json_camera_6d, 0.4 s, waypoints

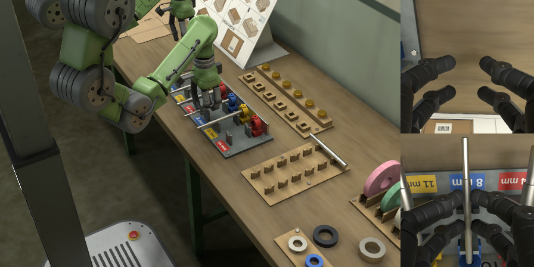R 17 -78 1543, 4 76 65, -47 -56 69, 4, tips 18 -10 147, 18 10 147, -18 10 147, -18 -9 147. L -55 -318 1764, 5 76 65, -48 -55 68, 24, tips 18 20 147, 18 -20 147, -18 -20 147, -18 20 146. Base. Camera 1001, -4 -76 -65
{"right": {"position": [0.017, -0.078, 1.543], "rotation": [-0.882, 0.333, -0.333, -0.469, -0.556, 0.686], "gripper": 0.004, "thumb": [0.018, -0.010, 0.147], "index": [0.018, 0.010, 0.147], "middle": [-0.018, 0.010, 0.147], "ring": [-0.018, -0.009, 0.147]}, "left": {"position": [-0.055, -0.318, 1.764], "rotation": [-0.875, 0.344, -0.341, -0.482, -0.549, 0.683], "gripper": 0.024, "thumb": [0.018, 0.020, 0.147], "index": [0.018, -0.020, 0.147], "middle": [-0.018, -0.020, 0.147], "ring": [-0.018, 0.020, 0.146]}, "base": [0.000, 0.000, 0.000]}

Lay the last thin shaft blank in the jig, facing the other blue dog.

{"right": {"position": [0.022, -0.078, 1.547], "rotation": [-0.882, 0.334, -0.332, -0.469, -0.557, 0.686], "gripper": 0.000, "thumb": [0.018, -0.003, 0.144], "index": [0.018, 0.000, 0.143], "middle": [-0.018, 0.000, 0.143], "ring": [-0.018, 0.000, 0.143]}, "left": {"position": [-0.055, -0.318, 1.764], "rotation": [-0.875, 0.344, -0.341, -0.482, -0.549, 0.682], "gripper": 0.024, "thumb": [0.018, 0.019, 0.147], "index": [0.018, -0.020, 0.147], "middle": [-0.018, -0.021, 0.147], "ring": [-0.018, 0.020, 0.146]}, "base": [0.000, 0.000, 0.000]}
